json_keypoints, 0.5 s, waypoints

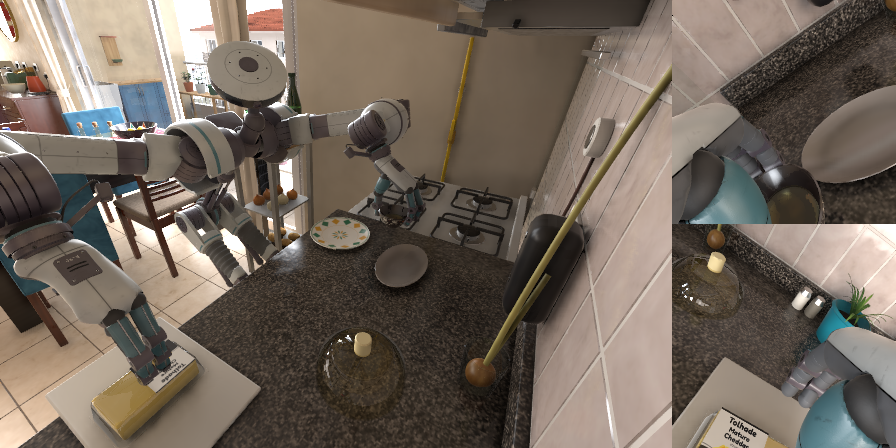R 576 -674 127, 0 0 -100, 100 -2 0, 97, tips 21 -1 153, 30 117 155, 6 117 155. L 721 -19 84, 0 0 -100, -100 0 0, 70, tips 21 -9 153, 30 -100 155, 6 -99 154. Camera 978 -771 510, -44 74 -51, 85 53 2
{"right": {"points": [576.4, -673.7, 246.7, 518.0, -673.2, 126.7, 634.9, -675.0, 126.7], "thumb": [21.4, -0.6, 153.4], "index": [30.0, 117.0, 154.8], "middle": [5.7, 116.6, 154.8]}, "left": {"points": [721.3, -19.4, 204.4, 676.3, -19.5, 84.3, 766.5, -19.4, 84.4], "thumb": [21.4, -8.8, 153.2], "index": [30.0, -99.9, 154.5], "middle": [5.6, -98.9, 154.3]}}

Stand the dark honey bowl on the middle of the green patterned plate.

{"right": {"points": [576.6, -674.5, 246.8, 517.2, -673.3, 127.1, 634.8, -676.1, 126.5], "thumb": [21.4, -0.9, 153.5], "index": [30.0, 116.8, 154.9], "middle": [5.8, 117.3, 154.8]}, "left": {"points": [613.1, -75.8, 199.2, 575.3, -75.9, 79.2, 650.8, -75.9, 79.2], "thumb": [21.6, -22.4, 153.2], "index": [29.7, -89.4, 153.5], "middle": [5.8, -92.6, 153.2]}}
